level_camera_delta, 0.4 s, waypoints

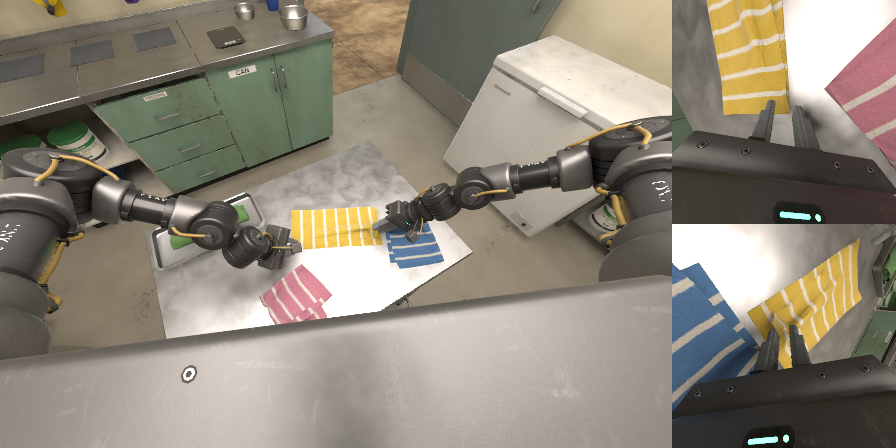R 141 651 360, -61 79 8, -78 -61 10, 16. L -129 657 297, 32 86 40, -24 47 -85, 26. Base. Head -7 60. Camera 1535, 1 87 50, 100 -1 0

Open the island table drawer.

R517478499497509497507 L486480493494487498506 B500500500
